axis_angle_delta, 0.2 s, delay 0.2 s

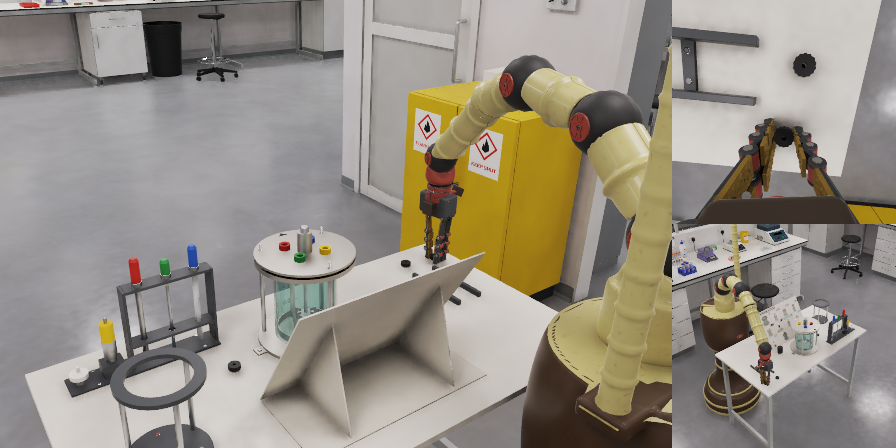R 739 -205 22, -1 0 -100, 99 13 -1, 25. Base. Camera -375 920 810, 74 -53 -41, -58 -82 1

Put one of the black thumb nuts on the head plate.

position: -0.3 2.2 5.3; rotation: -0.23 -0.60 0.77 6.0; gripper: 0.0
base: 0.0 0.0 0.0
